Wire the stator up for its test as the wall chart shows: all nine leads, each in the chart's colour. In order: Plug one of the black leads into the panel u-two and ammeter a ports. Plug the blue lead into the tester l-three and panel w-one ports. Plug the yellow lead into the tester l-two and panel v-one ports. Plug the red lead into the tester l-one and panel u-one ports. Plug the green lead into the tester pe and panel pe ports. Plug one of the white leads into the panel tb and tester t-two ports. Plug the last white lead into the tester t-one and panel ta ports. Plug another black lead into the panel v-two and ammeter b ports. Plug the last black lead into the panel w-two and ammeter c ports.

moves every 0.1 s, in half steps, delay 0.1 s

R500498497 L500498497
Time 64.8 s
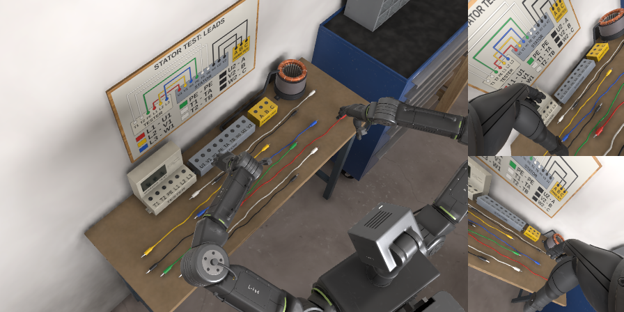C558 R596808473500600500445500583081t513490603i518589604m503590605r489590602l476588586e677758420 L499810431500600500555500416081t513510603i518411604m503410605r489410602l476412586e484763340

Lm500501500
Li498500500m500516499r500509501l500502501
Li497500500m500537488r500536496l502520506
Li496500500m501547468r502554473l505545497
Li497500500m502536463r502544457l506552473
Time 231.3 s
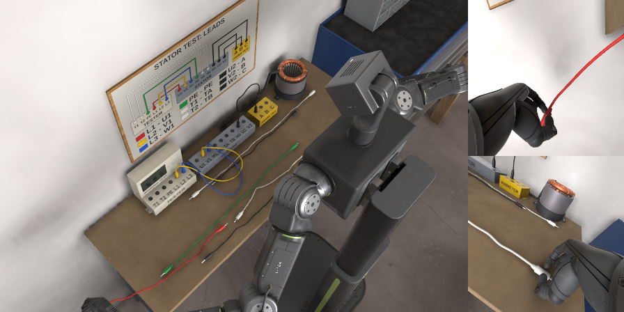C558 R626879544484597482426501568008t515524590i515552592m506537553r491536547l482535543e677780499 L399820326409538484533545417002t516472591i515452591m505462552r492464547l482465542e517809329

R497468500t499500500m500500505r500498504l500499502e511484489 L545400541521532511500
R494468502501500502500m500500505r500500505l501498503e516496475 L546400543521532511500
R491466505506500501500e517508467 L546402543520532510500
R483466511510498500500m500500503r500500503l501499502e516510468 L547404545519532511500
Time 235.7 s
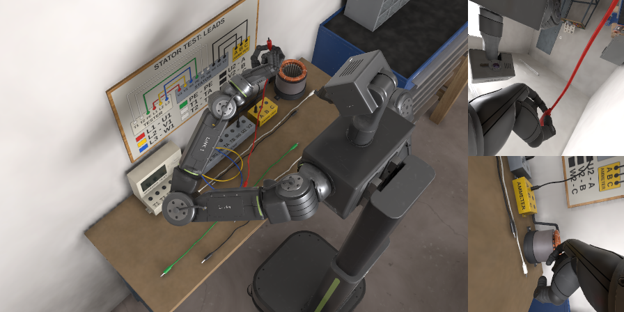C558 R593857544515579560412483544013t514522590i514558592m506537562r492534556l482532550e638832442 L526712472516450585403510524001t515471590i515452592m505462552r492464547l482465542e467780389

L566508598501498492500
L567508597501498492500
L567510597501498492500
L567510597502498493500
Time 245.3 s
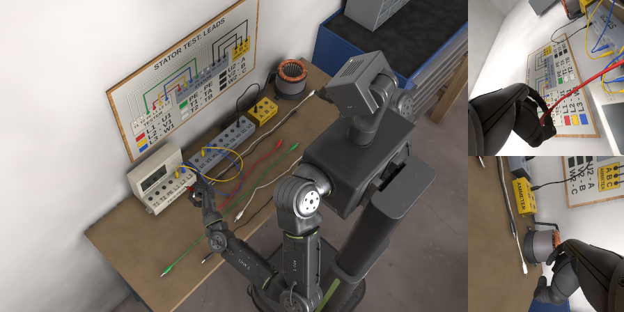C558 R593857544515579560412483544013t514522590i514558592m506537562r492534556l482532550e638832442 L465828424414509550460548422001t515471590i516452592m505462552r492464547l482465542e548821336

L457568457482470471500
L460562458484472469500
L462556461484472467500
L462554464484474467500
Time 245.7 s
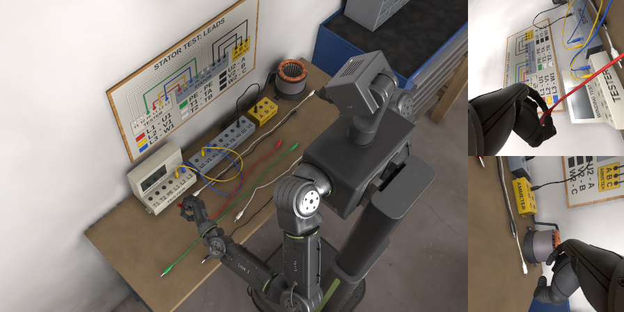C558 R593857544515579560412483544013t514522590i514558592m506537562r492534556l482532550e638832442 L457842416410530532483544412001t515471590i516452592m505462552r492464547l482465542e548820336

L463550465485476464500
L464548467486478463500
L466546469488478461500
L467546470489480463500
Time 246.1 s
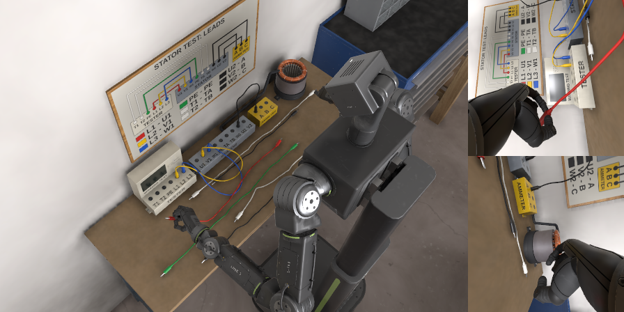C558 R593857544515579560412483544013t514522590i514558592m506537562r492534556l482532550e638832442 L451850409414549517503538407001t515471590i516452592m505462552r492464547l482465542e541817332

L467546470489482463500
L470546470488484461500
L471546472488484459500
L473544475490486457500
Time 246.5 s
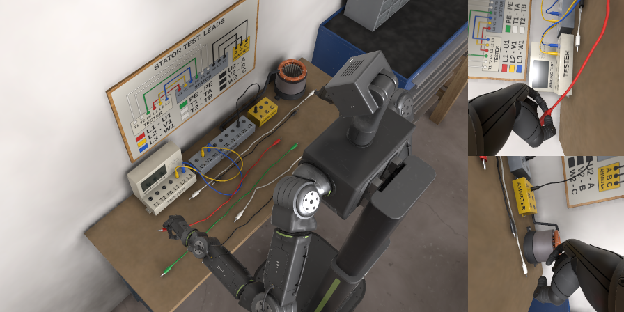C558 R593857544515579560412483544013t514522590i514558592m506537562r492534556l482532550e638832442 L445860404427568504522528407001t515471590i516452591m505462552r492464547l482465542e528812328

L474544477491486459500
L476544478491488459500
L476544478491490459500
L478542479492492461500
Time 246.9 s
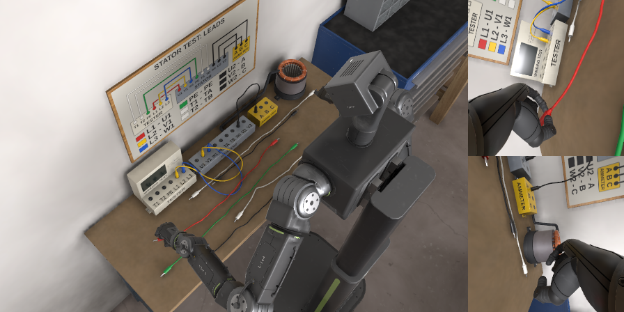C558 R593857544515579560412483544013t514522590i514558592m506537562r492534556l482532550e638832442 L441869399447585494535515408001t515471590i517452591m505462552r492464547l482465542e512803327

L478540479493492465500
L483534481495494474500
L485526484497496482500
L487522487500498490500
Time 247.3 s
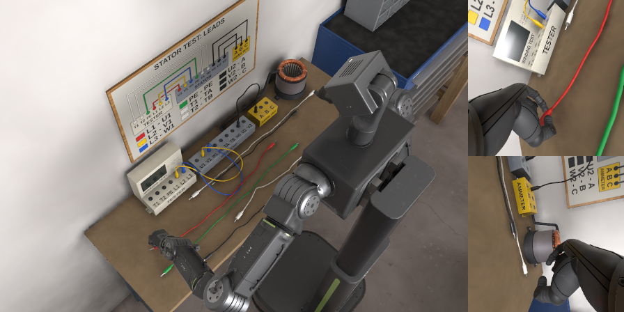C558 R592857544515579560412483544013t514522590i514558592m506537562r492534556l482532550e638832442 L437878395469594487542502409001t515471590i517452591m505462552r492464547l482465542e497794330

L490520487
L494514492
hold
hold
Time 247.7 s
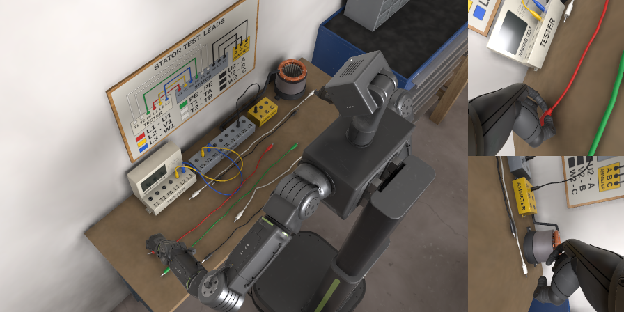C558 R592857544515579560412483544013t514522590i514558592m506537562r492534556l482532550e638832442 L435882392472595487543500410001t515471590i517452591m505462552r492464547l482465542e494793333

L503498500498500501500
hold
hold
hold
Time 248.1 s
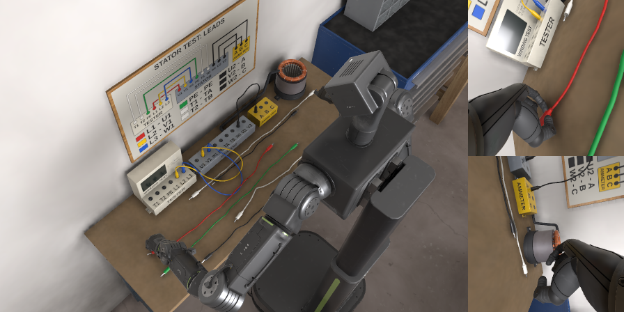C558 R592857544515579560412483544013t514522590i514558592m506537562r492534556l482532550e638832442 L435882392472595487543500410001t515471590i517452591m505462552r492464547l482465542e494793333

R493496501503498500500
R473486501509490505500
R442468500518478514500e499502506
R412446494530466522500e499502508
R389422490543460530500e497504510
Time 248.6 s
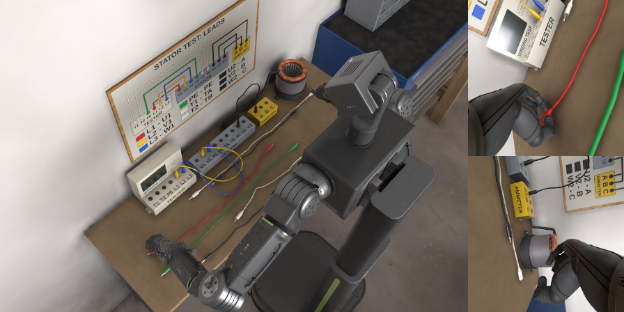C558 R587854544509576564410478538013t514522590i514558592m506537562r492534556l482532550e638832443 L435882392472595487543500410001t515471590i517452591m505462552r492464547l482465542e494794333

R379396485555460538500e498504514
R383374479562470548500e499504518
R402364477563484555500e500504520
R428366479556502556500e501504524
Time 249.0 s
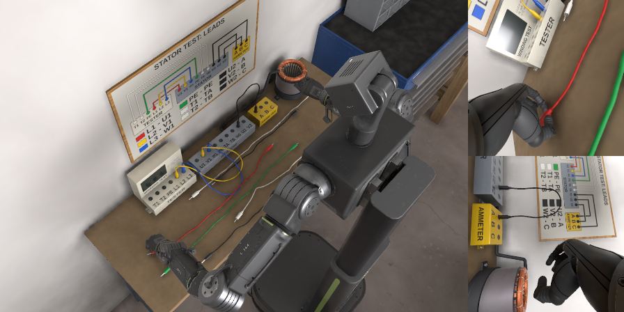C558 R568840542482556581411456510013t514522590i514558592m506537562r492534556l482532550e636833444 L435882392472595487543500410001t515471590i516452591m505462552r492464547l482465542e494794333

R462386487542522551500e504504528
R488424494521540540500e505504529
R503474498497550522500e504504532
R508526497473550501500e503504530 L503498500t503488494
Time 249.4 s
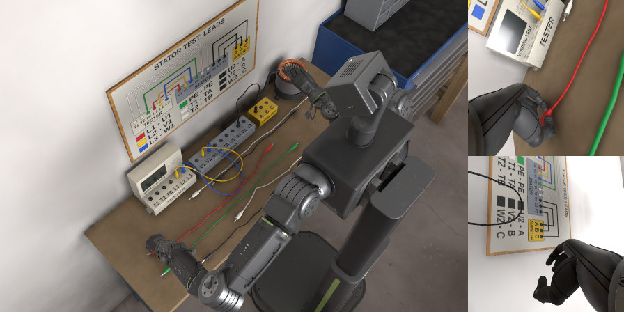C558 R555814539476518595431428496013t514522590i514558592m506537562r492534556l482532550e635834447 L435882392472595487543500410001t515471590i516452592m505462552r492464547l482465542e494794333

R502572483454542480500e497502525
R493606462441528460500e493502518
R484622437434510445500e495502516
R482622418434494437500e497502515
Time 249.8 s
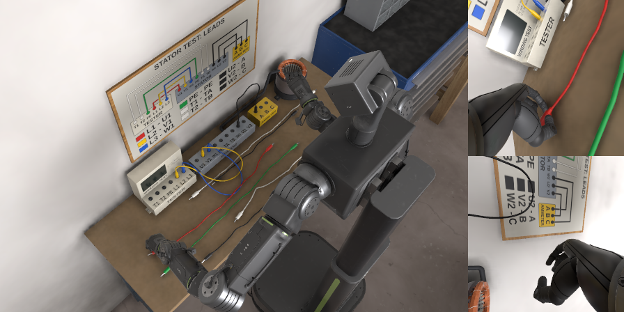C558 R556822538502536593431432527013t514522590i514558592m506537562r492534556l482532550e635834452 L435882393472595487543500410001t516471590i517452591m505462552r492464547l482465542e494794333

R485610408439480438500e497502515
R489590410449474444500
R493566422460472455500
R496544442471478469500
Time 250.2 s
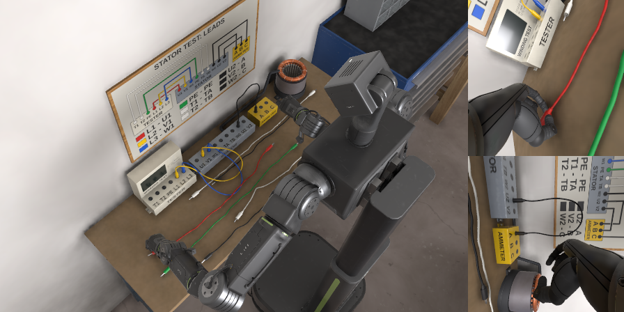C558 R553846521519566572410481541013t514522590i514558592m506537562r492534556l482532550e635835454 L435882392472595487543500410001t517471590i516452591m505462552r492464547l482465542e494794333

R500524467482486483500
hold
hold
hold
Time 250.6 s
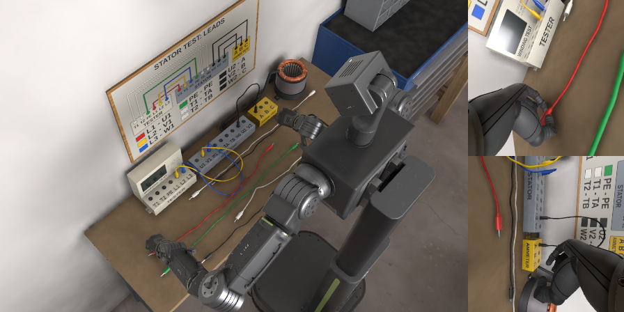C558 R553852513522572566405500532013t514522590i514558592m506537562r492534556l482532550e635835455 L435882392472595487543500410001t517471590i516452591m505462552r492464547l482465542e494794333

hold
R503498500
hold
R506498501
R506498501
hold
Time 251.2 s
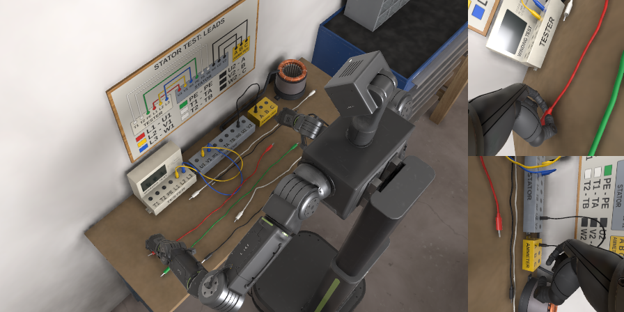C558 R553852513522573565405500532013t514522590i514558592m506537562r492534556l482532550e635835456 L435882392472595487543500410001t517471590i516452591m505462552r492464547l482465542e494794333

hold
R489512489t500502500i500498500 Lt500490495i501510494
R474524477i500497499e480504497 L503500500t500496498i500504498
R464532470t501509497i502491496m500500498r500500498l501501499e478506507 Lt500501500i500499500
R463534468t500501500i500499500m499500500r500500499l501500500e475506507
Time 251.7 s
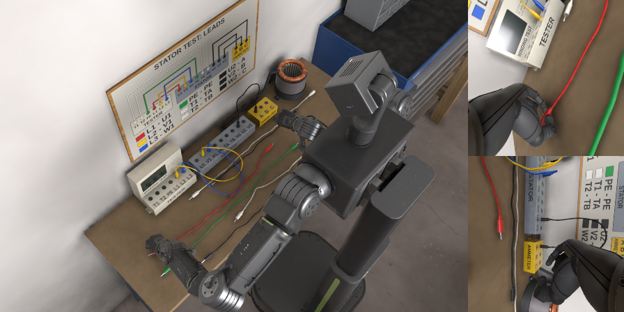C558 R551854511522573565405500532011t514523590i514556591m506537562r492534556l482532550e633835455 L435882393472595487543500410001t517471590i516452592m505462552r492464547l482465542e494794333

R464534470500500500500t501507498i501494498m500500499r500500499l500500499 L503494500t500502500i500498500
R464534470t500497502i499503502m500500501r500500501l500500501 L503486500t500502500i500498500
R463534468t500501500i500497500 L504480502496498505500t500505501i500494500m500500501r500500501l500500501
R466536469t500497502i499503502 L506478501493494511500t499506500i499494500m500501505r500501503l500501503
